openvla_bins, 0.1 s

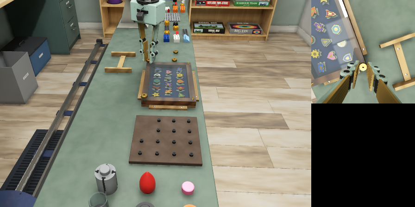R -31 -210 1168, 0 80 60, -86 -30 41, 23. Base. Camera 589, 0 -80 -60

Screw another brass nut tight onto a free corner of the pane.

128 128 128 128 153 148 22 128 128 128
